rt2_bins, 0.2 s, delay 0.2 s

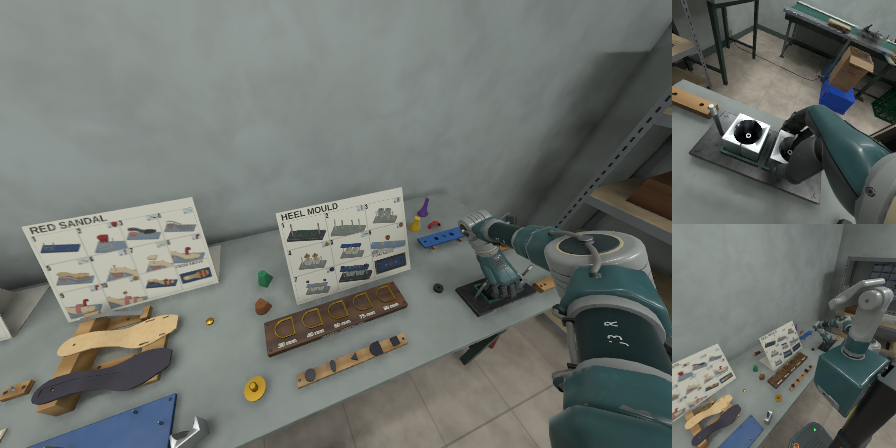R 507 -546 64, 9 -33 -94, -97 -24 -1, 46, tips 14 16 124, 21 77 125, 3 77 126, -12 70 122, -28 73 109. Base. Camera 139 -12 668, 75 -5 -66, -7 -100 0

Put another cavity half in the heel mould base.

0 128 128 128 128 128 128 137 126 110 131 128 138 130 128 135 129 128 128 128 128 128 128 128 128 128
